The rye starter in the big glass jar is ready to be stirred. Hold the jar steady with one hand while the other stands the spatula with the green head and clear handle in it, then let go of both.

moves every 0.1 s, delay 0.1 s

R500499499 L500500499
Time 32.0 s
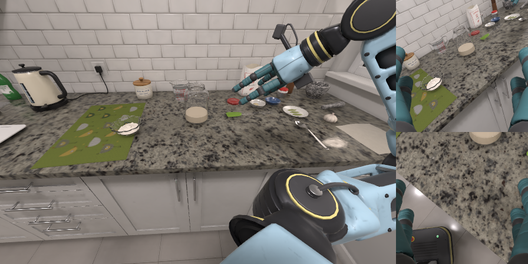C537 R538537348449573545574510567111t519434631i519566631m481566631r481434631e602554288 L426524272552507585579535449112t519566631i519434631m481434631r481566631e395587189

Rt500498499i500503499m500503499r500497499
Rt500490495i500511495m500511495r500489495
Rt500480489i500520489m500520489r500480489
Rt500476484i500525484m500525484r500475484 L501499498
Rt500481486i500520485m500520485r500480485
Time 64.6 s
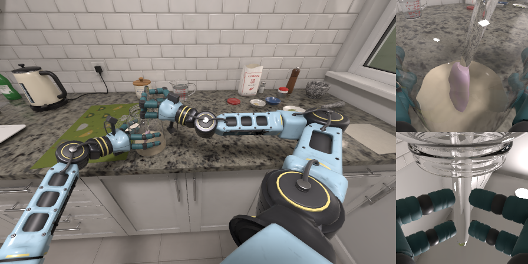C537 R455546358411477538461500408010t519487609i519514609m481514609r481487609e580555327 L449582359561521577579500438112t518571628i519430629m481433630r481568629e424585242

R500501498t500495500i500505500m500505500r500495500
Rt500485502i500515502m500515502r500485502
R502498497t500483507i500517507m500517507r500482507 Lt500492503i500513504m500513504r500489504
R508497495r500486506 Lt500497502i500504502m500504502r500496502
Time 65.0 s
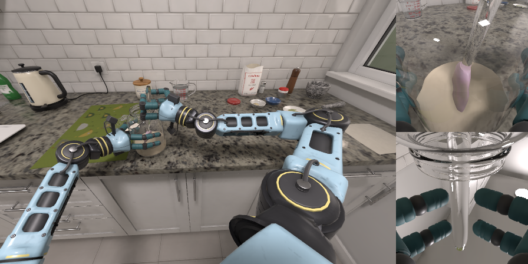C537 R455546357411477538461500408034t519474612i519525611m481525611r481476611e580555327 L449582359560521577579500438112t518571628i519431629m481433630r481569629e424585241

R514496493500499499500t500500499i500501499m500501499r500498499e514502487 L500500498t500501499i500499499m500499500r500501499e501499501
R520495491498498495500t500493506i500510508m500510508r500491508 Lt500503498i500497498m500497499r500503498e503502501
R522495490497497492500t500485515i500519517m500519517r500481517 Lt500505497i500495497m500495498r500505497
R519495491496496490500t500477517i500525517m500525517r500475517 L500499498t500517490i500484490m500479486r500517490
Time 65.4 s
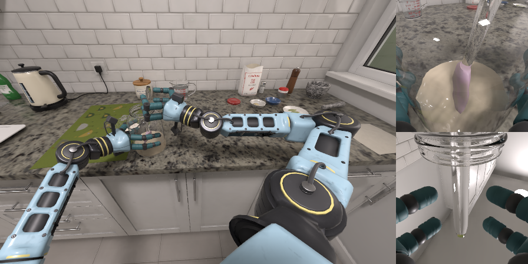C537 R460546356409481538462500408056t519464621i519536621m481536621r481464621e585555322 L449582359560521577579500438112t518574626i519428627m481430629r481572627e425585241

R514495491497496491500 L499499497t500515491i500485491r500515491
R508496494498496494500t500490503 L494498490t500508495i500489493m500486490
Rr500497501 L487498482m500496497
L480496473
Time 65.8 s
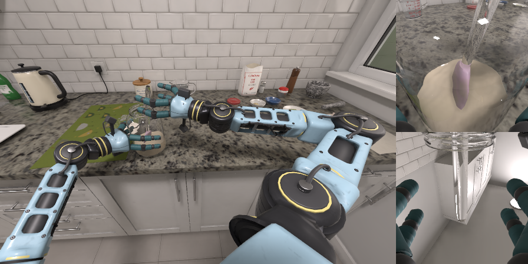C537 R463545354407489534465500406091t519447631i519554631m481554631r481445631e589553317 L448581357560521577579500438112t518587618i519414619m481413618r481586619e423586240

L474493465
L468486457
L464480451
R500499498 L461474448
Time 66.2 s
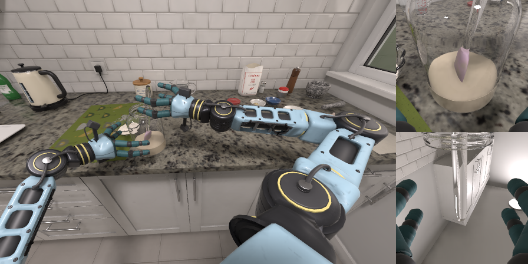C537 R464545354406489534466500406092t519446631i519555631m481555631r481445631e590553317 L439578346560521577579500439112t518587618i519414619m481413618r481587619e415591231

L462472449
L468474456
L475479465
L484486477
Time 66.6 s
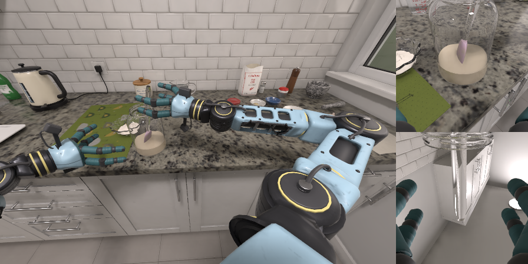C537 R464544354406489534466500406092t519446631i519555631m481555631r481446631e590553317 L428571332560521577579500439112t518587618i519414619m481413618r481587618e408591221

hold
hold
hold
hold
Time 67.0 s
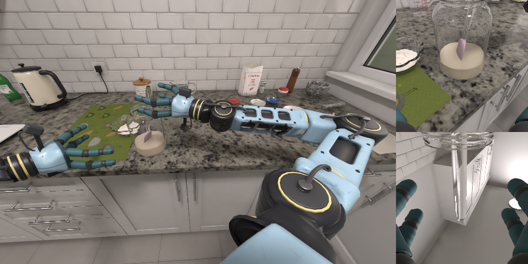C537 R464545354407489534466500406092t519446631i519555631m481555631r481446631e590553317 L426569329560521577579500438112t518587618i519414619m481413618r481587618e406591219

hold
hold
Rt500499500
Rt500493499i500506499m500506499r500493499
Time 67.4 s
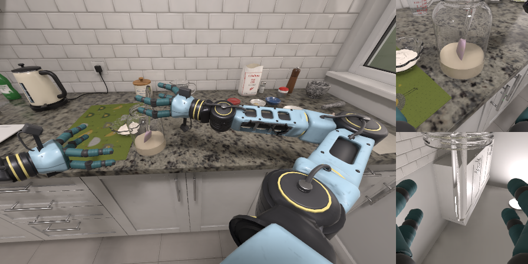C537 R464545354407489534466500406092t519446631i519555631m481555631r481446631e590553317 L426569329560521577579500438112t518587618i519414619m481413618r481587618e406591219

Rt500479495i500520495m500520495r500480495
Rt500469488i500532487m500533487r500467487
Rt500470485i500534483m500534483r500467483
Rt500479486i500524485m500524485r500476485
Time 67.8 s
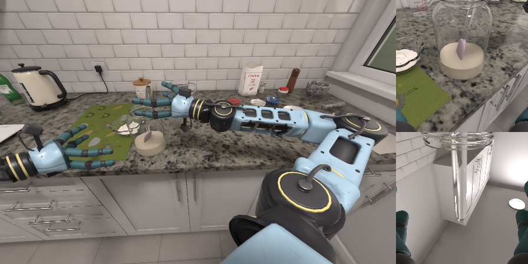C537 R464545354407489534466500406111t519417621i519582622m481582622r481418622e590553317 L426569329560521577579500438112t518587618i519414619m481413618r481587618e406591219

hold
Rt500495496
hold
R500500498t500505503i500494504m500494504r500506504
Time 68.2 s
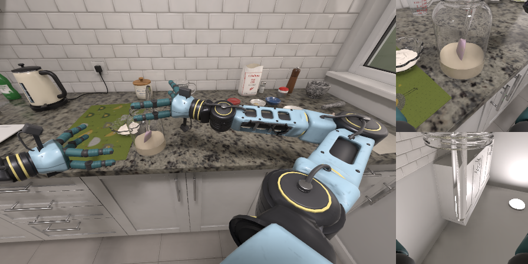C537 R464545354407489534466500406111t519407614i519595613m481594613r481406613e590553317 L426569329560521577579500438112t518587618i519414619m481413618r481587618e406591219

R498507499499500497500t500507505i500488508m500488508r500512508
R496517501498499494500t500502502i500498501m500499501r500501501
R493531503497498490500t500503502i500494504m500494504r500506504
R490542505496497487500t500505503i500496502m500497501r500505502
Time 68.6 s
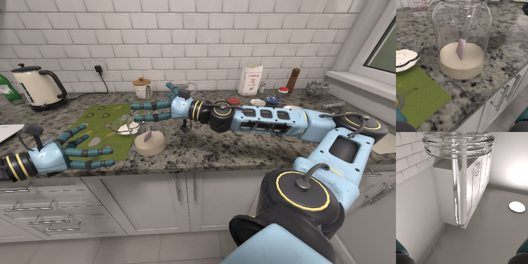C537 R463549355406494533467500406111t519411617i519588618m481589618r481411617e589552318 L426569329560521577579500438112t518587618i519414619m481413618r481587618e406591219

R488548506495497485500t500504502m500498501r500504502
R486548506495497485500t500504502i500496502m500493503r500504502
R486543506495498487500t500504502i500496502m500496501r500505503
R485537505496499490500t500505503i500496503m500496502
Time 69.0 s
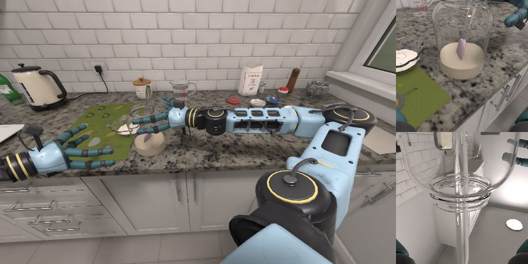C537 R458563357405510530470500405111t519418621i519582621m481582621r481417621e585549323 L426569329560521577579500438112t518587618i519414619m481413618r481587618e406591219

R485531504497499492500t500505503i500496503m500496503r500505503
R484527504498500493500i500495502m500495503r500504502
R484524504498500494500i500498501m500497502r500502501
R485521503499500495500t500503502i500493504m500495503r500506503
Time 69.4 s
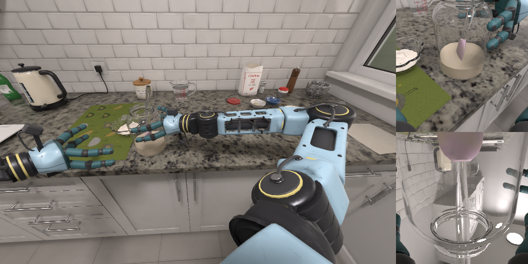C537 R453572359406518529471500404111t519422624i519577624m481578624r481422624e580552328 L426569329560521577579500438112t518587618i519414619m481413618r481587618e406591219

R490514502t500499500i500501500m500501500r500499500
R495508500t500503502i500495503m500494503r500505503
Rt500499499i500503498m500502499r500498499
Rm500501499
